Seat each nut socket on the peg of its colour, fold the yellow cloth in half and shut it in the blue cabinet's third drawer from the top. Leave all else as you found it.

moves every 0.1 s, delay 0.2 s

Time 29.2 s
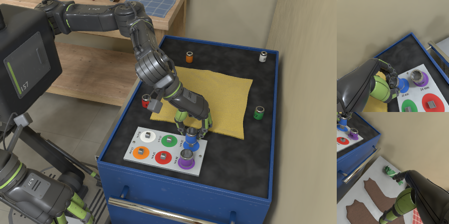C544 R448654333500600500597500474096t515488623i524605624m506606625r490540566l479539560e356636325 L517663398500600500401501511022t515474624i525436626m506438625r490457556l478458551e473621477

L500503504499489498500
L499507503499491498500i497514495m501506498
L499509502
L499506502
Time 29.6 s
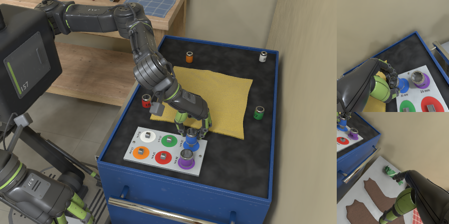C544 R448654333500600500597500474096t515488623i524605624m506606625r490540566l479539560e356636325 L517665398502600499400502500022t515474624i524436626m506437625r490457556l478458551e473622475

hold
hold
hold
L499502501501508501500
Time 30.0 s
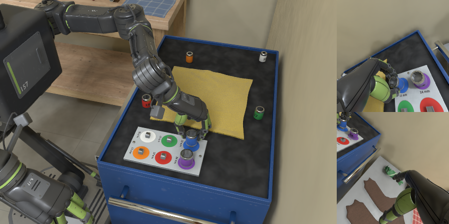C544 R448653333500600500597500474096t515488623i524605624m506606625r490540566l479539560e356636325 L517666398503600498400503500022t515474624i524436625m507437625r490457556l478458551e473623475

L500502501501516501500e505501511
L500502501500519501500
L499502501500520500500
L499502501500520500500
